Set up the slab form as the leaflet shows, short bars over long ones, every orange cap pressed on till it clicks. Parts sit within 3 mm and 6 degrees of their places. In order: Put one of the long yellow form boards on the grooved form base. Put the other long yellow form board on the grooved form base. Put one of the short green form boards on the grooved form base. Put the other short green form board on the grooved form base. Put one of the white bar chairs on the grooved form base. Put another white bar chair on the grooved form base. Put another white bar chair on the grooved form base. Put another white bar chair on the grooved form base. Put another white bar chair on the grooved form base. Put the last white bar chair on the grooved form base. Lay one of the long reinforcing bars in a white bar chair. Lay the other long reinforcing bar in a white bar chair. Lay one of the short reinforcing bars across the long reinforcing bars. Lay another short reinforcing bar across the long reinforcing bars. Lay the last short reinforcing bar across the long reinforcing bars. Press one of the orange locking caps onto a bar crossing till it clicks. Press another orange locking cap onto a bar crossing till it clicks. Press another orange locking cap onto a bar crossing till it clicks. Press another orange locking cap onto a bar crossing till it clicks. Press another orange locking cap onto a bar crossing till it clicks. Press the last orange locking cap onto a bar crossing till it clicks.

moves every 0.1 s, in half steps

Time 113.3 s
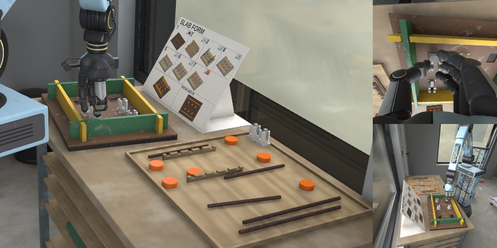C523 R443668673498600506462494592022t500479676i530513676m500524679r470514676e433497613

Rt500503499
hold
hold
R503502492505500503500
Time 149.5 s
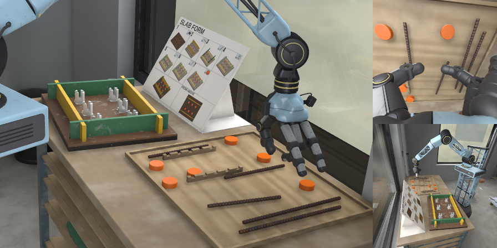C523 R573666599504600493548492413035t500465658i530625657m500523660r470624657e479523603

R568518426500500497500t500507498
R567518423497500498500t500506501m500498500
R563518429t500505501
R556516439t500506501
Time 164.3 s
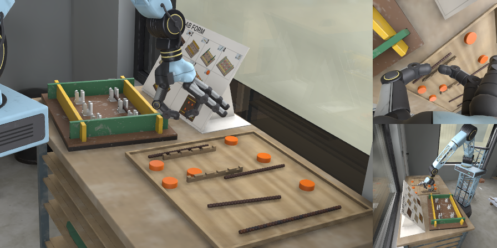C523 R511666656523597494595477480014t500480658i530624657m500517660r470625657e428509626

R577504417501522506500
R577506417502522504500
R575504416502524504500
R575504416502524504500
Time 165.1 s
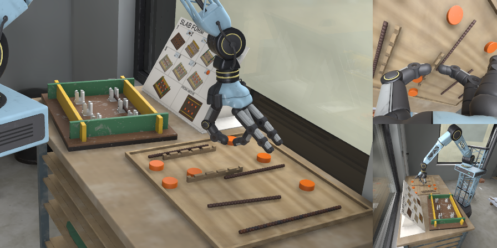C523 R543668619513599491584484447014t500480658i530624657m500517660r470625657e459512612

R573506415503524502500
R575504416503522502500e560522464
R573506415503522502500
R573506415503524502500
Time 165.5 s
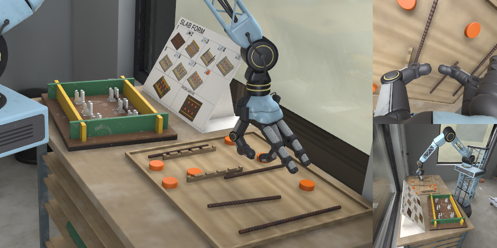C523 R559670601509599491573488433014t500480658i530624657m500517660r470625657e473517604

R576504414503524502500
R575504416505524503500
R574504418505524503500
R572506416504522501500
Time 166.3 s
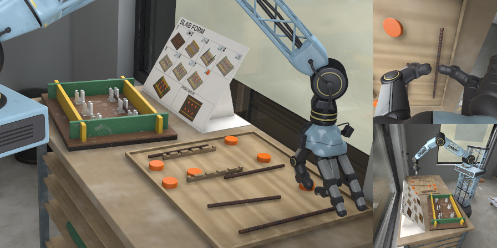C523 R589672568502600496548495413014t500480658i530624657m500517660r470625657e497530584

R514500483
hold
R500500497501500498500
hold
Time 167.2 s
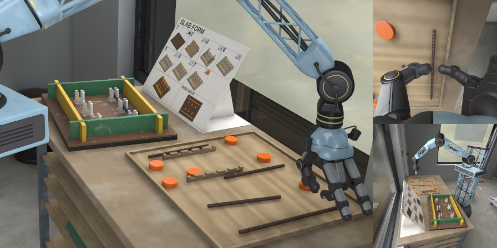C523 R590672566503600496546495411014t500480658i530624657m500517660r470625657e498531583

R475522487
R467532484t500498500m500502500
R464538484500498500500
R474540489
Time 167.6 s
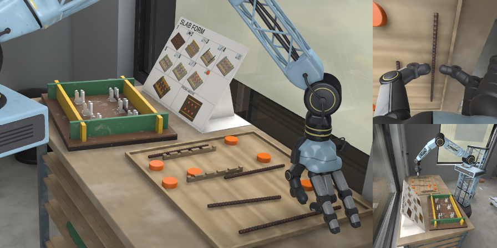C523 R583680562502600496547495412019t500478658i530624657m500520660r470625657e498531582

R486538492
R494534498
R499528502
R502516501
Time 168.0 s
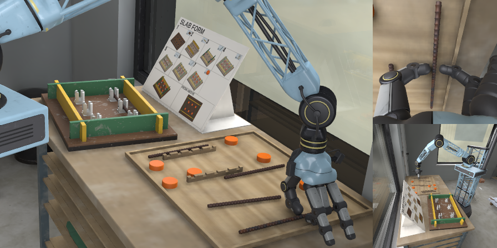C523 R582686562502600496547495412018t500478657i530624657m500519660r470625657e500534582

hold
hold
Rt500501501m500500501
Rt500505501m500496501
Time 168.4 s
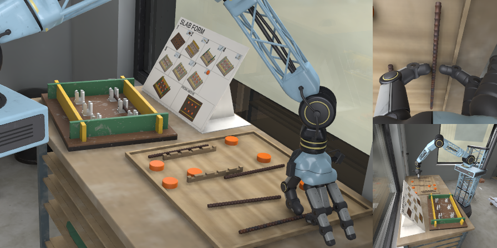C523 R582686562503600495547495412018t500479658i530624657m500519660r470625657e500535582

hold
R498504499m500495500
Rt500503500m500495499
Rt500503500m500494499
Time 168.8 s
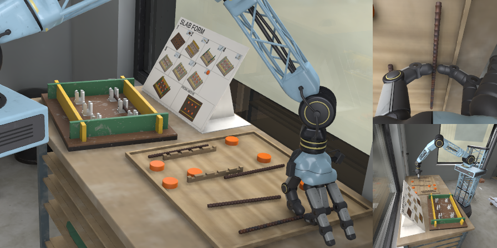C523 R582686562503600496547495412008t500483658i530624657m500515660r470625657e501535582

Rt500503500m500495500
Rt500504500m500495500
Rt500501499m500497498
Rt500501498i500498502m500495497r500498501
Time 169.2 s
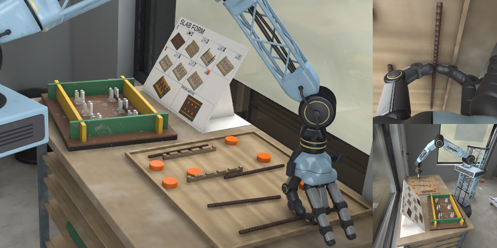C523 R582686561503600495547494412004t500485658i530624657m500512660r470625657e500535582

Rt500502498i500496504m500494497r500497502
Ri500495504r500496504
Ri500497503r500496503
Rm500496499r500496503
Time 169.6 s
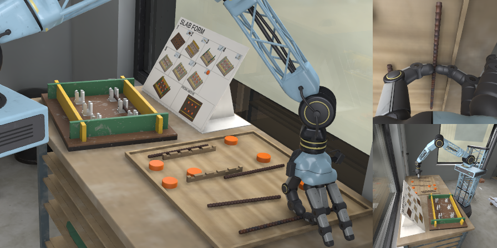C523 R582686561503600495547494412003t500485657i530620661m500511659r470619661e500535582

Ri500498501
Ri500499500
hold
Ri500500501
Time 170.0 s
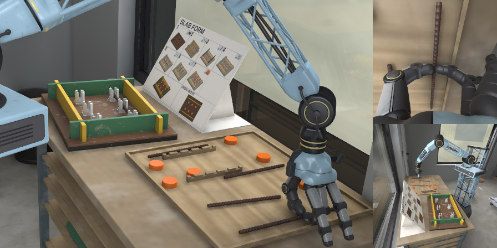C523 R582686561503600495547494412003t500485657i530619661m500511659r470618662e500535582

hold
hold
R498500499
R498498499i500501499
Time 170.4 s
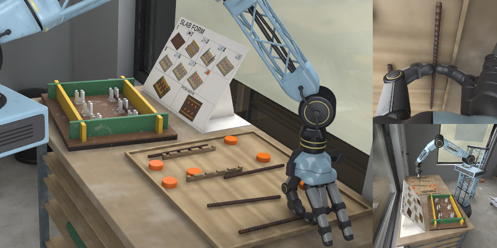C523 R582686561503600495547495412003t500485657i530618663m500511660r470618662e500534582

hold
R500498500
Rt500503499i500499500m500495498r500500501
Rt500504498i500498501r500499501
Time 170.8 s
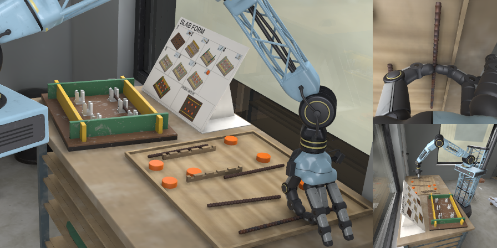C523 R582686561502600496547495412003t500485657i530618662m500511660r470619662e500534581

Ri500498502m500494497r500497502
R500498500t500505497i500498502m500493496r500499501
Rm500492496r500498501
hold
Rt500506497m500490495r500498501
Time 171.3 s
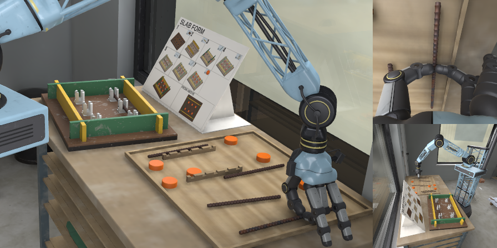C523 R582686561502600496547495412002t500485658i530615665m500511660r470615665e500534581

R500494500t500507496i500499501r500499501
R499476502t500508496i500498501m500489494r500498501
R496460502
R489458509500492500500t500509495m500487492r500498501
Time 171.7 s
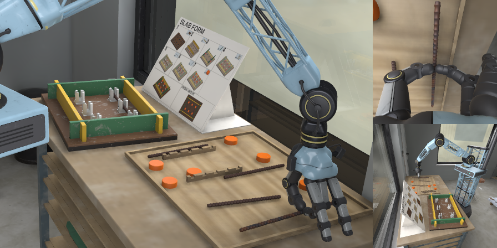C523 R582681562503600496547495412002t500486658i530613666m500511660r470612666e499531581

R480468518497480500500i500498501m500486492r500499501
R470482528497470500500e474472519
R460490535498466499500t500510494i500498502m500485491r500498502
R457494536498464499500
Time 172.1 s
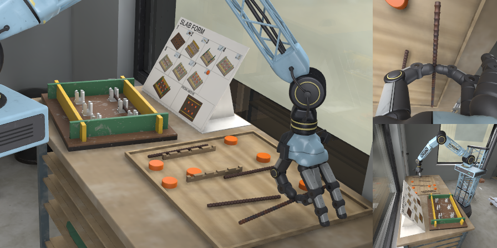C523 R576677567504600495563494423002t500486658i530612667m500511660r470612667e493524584

R457494536497462500500t500511494i500498501m500483490r500498501
R459494537497462500500
R459494537498464499500t500511493i500499501m500482489r500498501
R459494537498464499500t500512492i500499501m500481487
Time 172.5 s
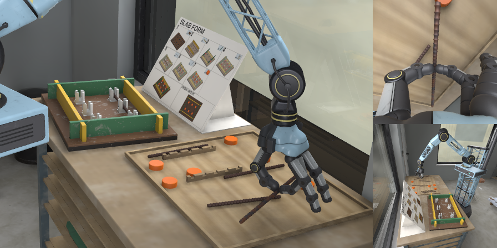C523 R567675575507600495582492444002t500486658i530610668m500511661r470609668e488517585

R457494536498462499500
R459494537498462499500t500513492m500480487r500498501
R458494534500464497500t500513491i500498501m500479486
R457494536501464498500m500479485r500498502
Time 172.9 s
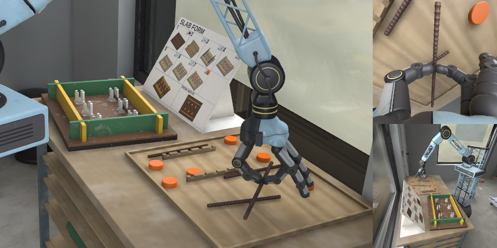C523 R558674583510599496595490470002t500486658i530608670m500511661r470607670e483511585

R457494536500464500500
R460492535498462499500t500514490i500498501m500477484r500498501
R459494537500462497500
R459494537500464497500t500515490i500497501m500476483r500498501
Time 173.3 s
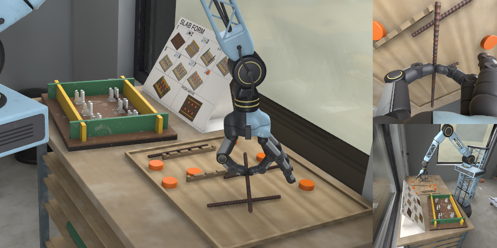C523 R549673591512599499599488498001t500486658i530606671m500511661r470605671e479506584

R458494534501464498500
R457494536501462498500t500516489i500498501m500475482r500498501
R458494534501462498500
R457494536501462498500t500517488i500498501m500474480r500498501
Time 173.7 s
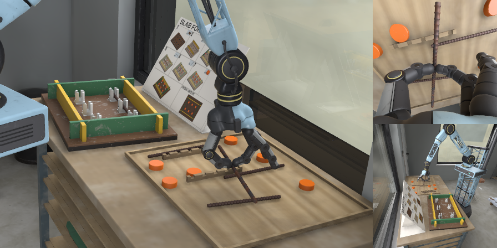C523 R539672599514599503596486526001t500486658i530603672m500511661r470603672e476502581

R460494535501464498500
R460494535501464498500t500518488i500498501m500473480r500498501
R457494536501462498500t500518487i500498501m500472479r500498501
R458494534501462498500
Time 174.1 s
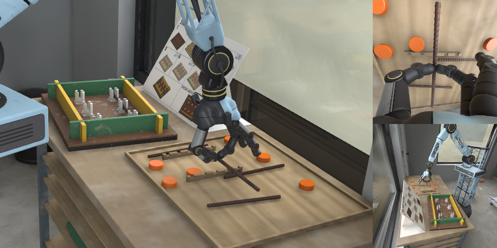C523 R530671607514599507584484552001t500486658i530601673m500511661r470601673e474499579

R458494534501464498500t500519486i500498501m500471477r500498501
R460494535501464498500
R460494535501462498500i500498501m500470476r500497501
R458494534501462498500
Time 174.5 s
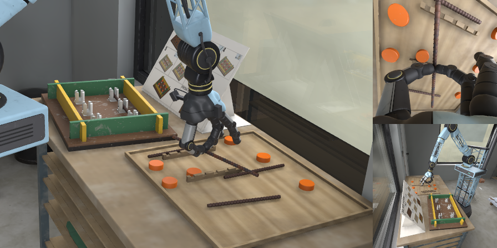C523 R521670614513599512566483573001t500486658i530599674m500511661r470599674e473496578

R460494535504464498500t500520485i500498501m500469475r500498501
R460494535504464498500
R460494535503462500500t500521485i500497502m500468474r500498501
R460494535503462500500
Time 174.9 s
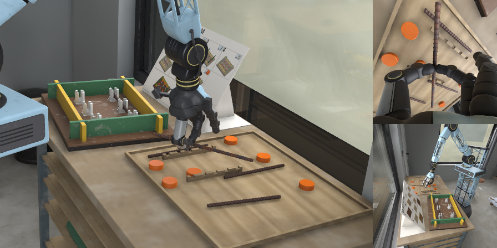C523 R512669622510598517543481588001t500486658i530597675m500511661r470597675e473495576

R460494535503464500500
R460494535503464500500
R458494534503462500500
R460494533503462500500t500521484i500499500m500467473r500498501
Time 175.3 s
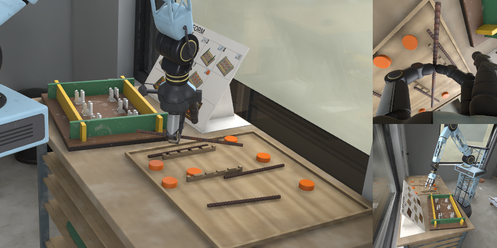C523 R503668630505598521516479596001t500486658i530596676m500511661r470596675e473495574

R461494534503462500500
R460494538503464500500
R462494536503464500500
R460494535502462501500
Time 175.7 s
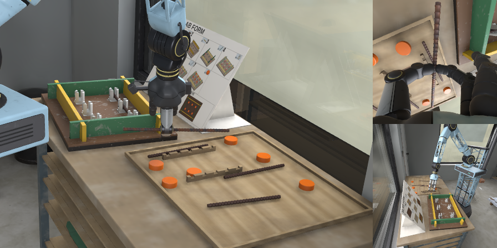C523 R494667638499597523488477597001t500486658i530594676m500511661r470595676e475496573

R461494534503462502500
R462494536504464501500
R462494536504464501500
R460494535502462501500
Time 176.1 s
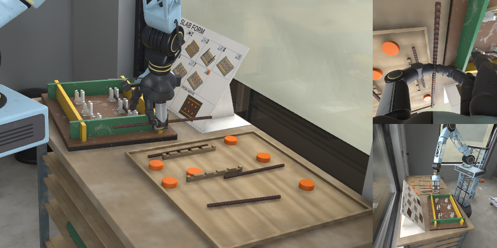C523 R485666646492597524462475589001t500486658i530594676m500511661r470594676e478498572

R462494536502462501500
R459494537503462502500
R459494537503464502500
R462494536503464502500
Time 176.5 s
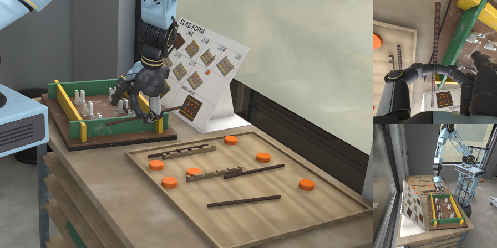C523 R476665654484596522439473574001t500486658i530594676m500511661r470594676e481502573

R462494536503462502500
R462494536502462501500
R460494535502464501500
R460494538503464502500
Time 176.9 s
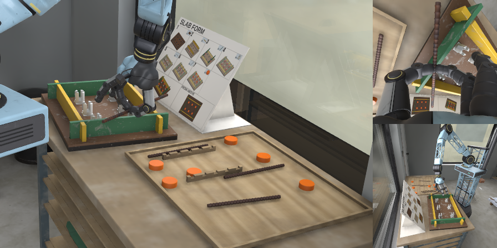C523 R467664662478596518420472553001t500486658i530594676m500511661r470594676e485507576

R462494536503462502500
R462494536502464501500
R458494539500464503500
R459494540500462503500
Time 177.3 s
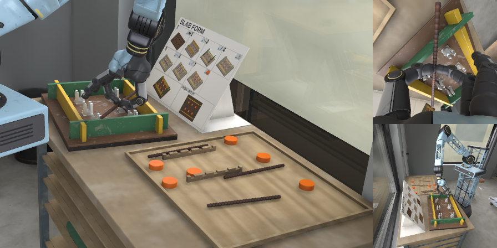C523 R458662670472595512409470529001t500486658i530595676m500511661r470594676e488513581

R466496534500466503500
R478496521502480501500
R490498507
hold
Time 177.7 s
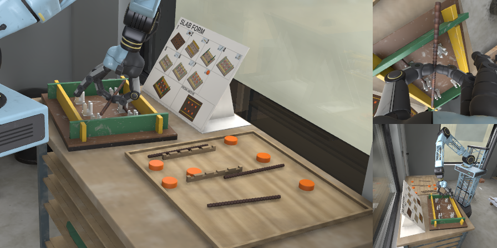C523 R453662674469595507406469513001t500486658i530595676m500511661r470594676e488518585

hold
R484496516502484501500
R465494532500468503500
R458496541500462503500
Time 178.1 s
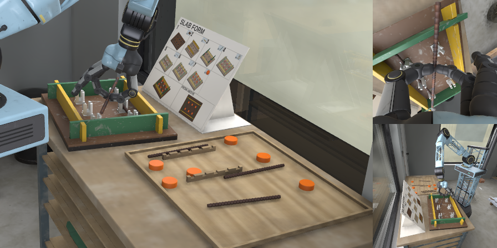C523 R450661677467594504405467502001t500486658i530595676m500511661r470594676e489521588

R459496540499462502500
R459492537499462502500
R460496538500464503500
R464508533500468503500
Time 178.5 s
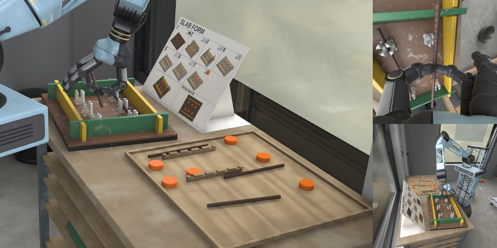C523 R441661686466594494409466475001t500486658i530595676m500511661r470594676e487529597

R473520525500474500500
R483530513500486500500
R495532507
R500520500
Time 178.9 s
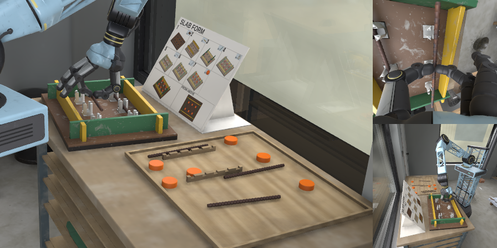C523 R437666689467594489413465464001t500486658i530595676m500511661r470594676e486535604

R500506500
hold
hold
hold
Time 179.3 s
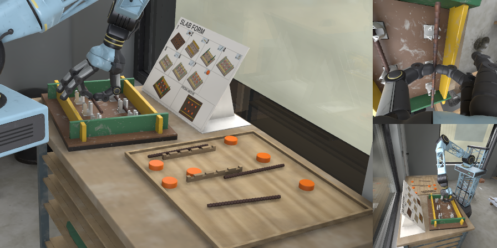C523 R437667689467594490413465465001t500486658i530595676m500511661r470594676e486536605

R492498501500498500500
R486500502497498500500
R489508502
R497516500
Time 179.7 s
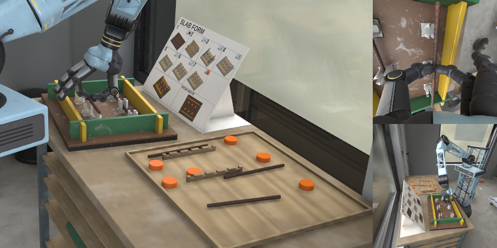C523 R435669689467594488414465464001t500486658i530595676m500511661r470594676e485537606

R500520500
R500520500
R500520500
R501522498
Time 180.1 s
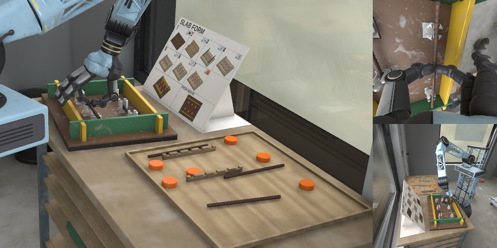C523 R435673689467593488414465464001t500486658i530595676m500511661r470594676e486539608

R501524498
R500522500
R500518500
R500514500
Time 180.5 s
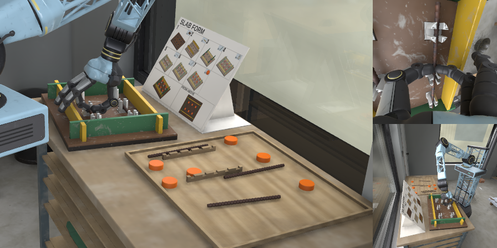C523 R435678689467594488414465464001t500486658i530595676m500511661r470594676e486543609

R500510500
R500506500
hold
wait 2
R501500498
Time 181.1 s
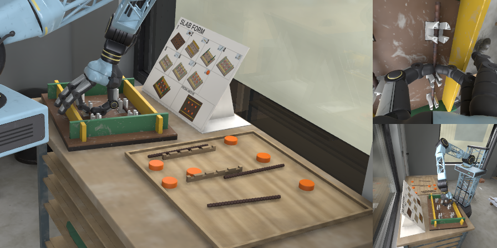C523 R435679689467594488414465464001t500486658i530595676m500511660r470594676e486544610

R502500497
hold
hold
hold
Rt500516488m500474481
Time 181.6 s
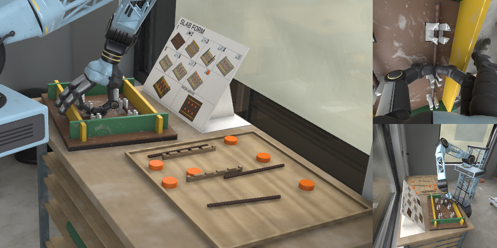C523 R435679689467594488414465464001t500486658i530595676m500511660r470594676e486543609

R500498497t500506497m500490495
Rt500499500m500499500
R500496500m500501500
R500496500t500499500
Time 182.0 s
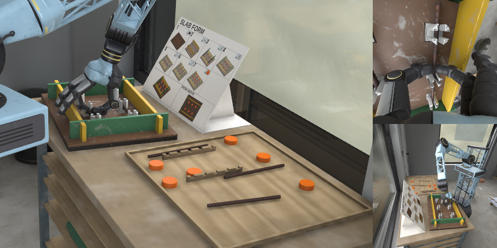C523 R435679689467594488414465464003t500485659i530595676m500511661r470594676e486543609

R500492500t500499500m500502500
R500476500t500496500m500503500
R502458501500504500500t500494499i500510495m500506499r500510495e502476484
R507456505500522500500t500496499i500517491r500517491e504468478
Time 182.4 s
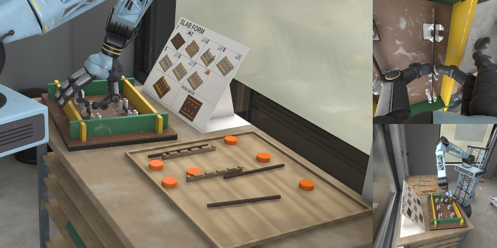C523 R435673689466594489412465467011t500481658i530600674m500515660r470599674e486540607

R510466510500540500500i500517490m500503500r500517491e500464476
R512480514500556500500i500516489m500501500r500516489
R513492517500566500500i500513490r500514490
R517496517502568501500i500510493r500511491
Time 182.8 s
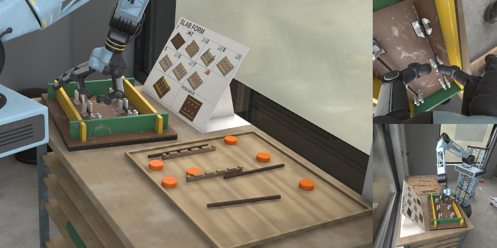C523 R438669693465594504407465508014t500480658i530619661m500517660r470621660e485532603

R516500516502568501500i500506495
R516500516502570501500i500503497
R513498519502570501500r500503497
R512496518500568500500i500503497r500503497
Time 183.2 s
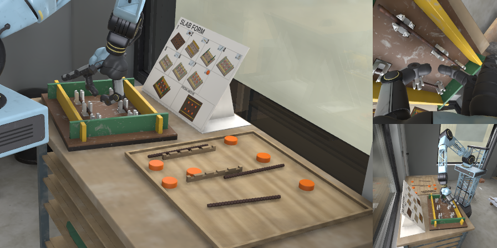C523 R442669697471593521424464554014t500480658i530619662m500517660r470620661e479522603

R513498517500568500500t500501500i500503497r500503497
R512498518500568500500i500503497
R512498518500568500500r500503497
R509498519501564498500i500506494r500506494
